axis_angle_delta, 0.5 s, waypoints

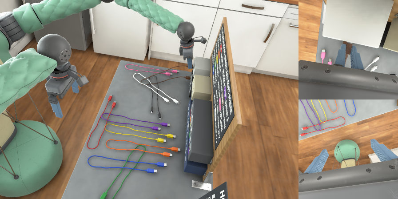R 619 -168 309, 0 0 -100, 0 -100 0, 110. L 1021 409 140, 31 1 -95, 6 -100 1, 14. Camera 968 -636 902, -10 68 -72, 97 23 8

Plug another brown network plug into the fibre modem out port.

right position: 0.0 0.0 0.0
left position: 1.2 0.1 0.0; rotation: 0.35 -0.94 0.04 1.0; gripper: 0.0
